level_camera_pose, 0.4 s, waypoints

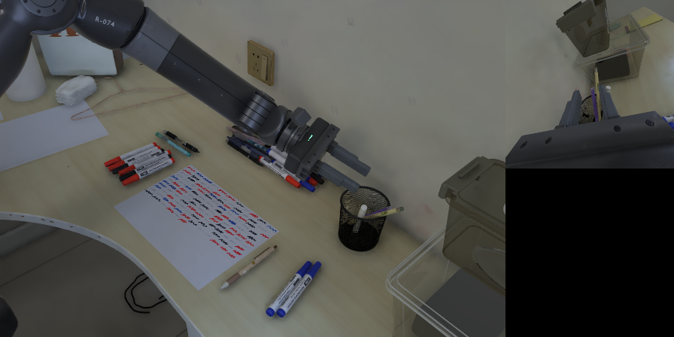R 184 541 627, 82 29 -50, -56 18 -81, 34. Camera 1457, 0 64 77, 100 0 0
R546635407582529450444518419034

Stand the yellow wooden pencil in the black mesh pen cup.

R535622413582529450444518419034
